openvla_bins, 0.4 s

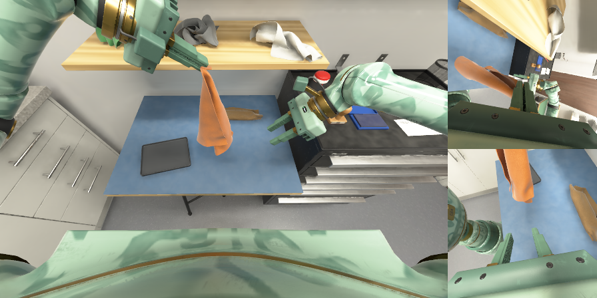R 148 -43 443, -62 42 67, 0 -85 53, 40. L -48 -174 300, 74 11 67, 65 -40 -65, 2. Base. Head 0 58. Camera 1382, 0 -53 -85

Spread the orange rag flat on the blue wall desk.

128 128 128 128 128 128 92 128 128 128 128 128 128 0 128 128 128 128 128
